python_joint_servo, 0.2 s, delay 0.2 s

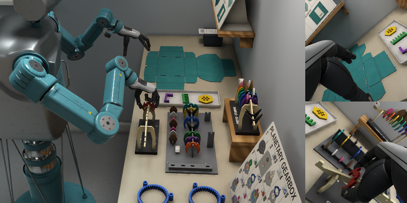R joints 58 19 -63 117 14 -109 73, 490 -67 116, 8 -2 -100, 98 -16 9, 30, tips 15 16 124, 15 77 125, 6 45 63. L joints 24 39 3 137 33 -96 26, 471 307 187, 21 0 -98, -98 0 -21, 96, tips 15 12 123, 21 -106 124, 4 -106 125. Torso joints 278. Base. Camera 360 -1424 1013, 9 84 -54, 99 -11 0
right.servo_j([1.018, 0.327, -1.093, 2.039, 0.237, -1.904, 1.273])
right.gripper.move(0.030)
right.move_thumb(0.015, 0.016, 0.124)
right.move_index(0.015, 0.077, 0.125)
right.move_middle(0.006, 0.045, 0.063)
left.servo_j([0.417, 0.673, 0.045, 2.384, 0.582, -1.679, 0.446])
left.gripper.move(0.096)
left.move_thumb(0.015, 0.012, 0.123)
left.move_index(0.021, -0.106, 0.124)
left.move_middle(0.004, -0.106, 0.125)
torso.move(0.278)
base.move(0.000, 0.000, 0.000)

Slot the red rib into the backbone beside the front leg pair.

right.servo_j([1.013, 0.328, -1.096, 2.030, 0.232, -1.893, 1.273])
right.gripper.move(0.015)
right.move_thumb(0.016, 0.029, 0.122)
right.move_index(0.016, 0.064, 0.123)
left.servo_j([0.417, 0.673, 0.044, 2.383, 0.581, -1.679, 0.446])
